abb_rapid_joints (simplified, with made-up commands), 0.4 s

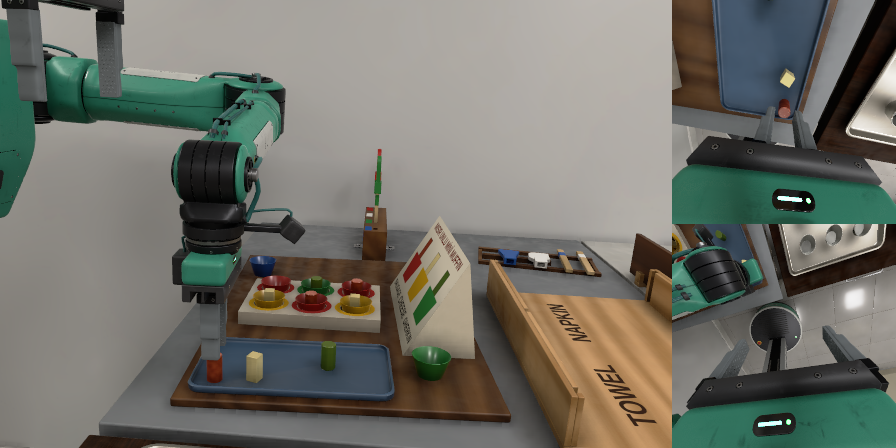R joints 117 44 -84 116 -61 103 -103, 444 -171 366, 0 0 -100, 0 -100 0, 110. L joints 87 9 -97 91 88 -82 92, 539 -73 66, -1 0 -100, 17 -99 0, 27. Torso joints 646. Base. Camera 786 -683 386, -16 95 -25, 98 18 4
T_ROB_R: MoveAbsJ [116.8,44.1,-83.7,116.2,-61.2,103.0,-103.5], v10, fine, tool0;
T_ROB_R: g_MoveTo 110.0;
T_ROB_L: MoveAbsJ [87.4,8.6,-97.1,90.7,87.6,-82.3,91.9], v10, fine, tool0;
T_ROB_L: g_MoveTo 26.9;
Set_torso [645.6];
Set_base [0.0,0.0,0.0];

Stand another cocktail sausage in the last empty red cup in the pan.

T_ROB_L: MoveAbsJ [86.6,8.6,-97.6,90.6,86.6,-81.6,92.0], v30, fine, tool0;
T_ROB_L: g_MoveTo 20.9;
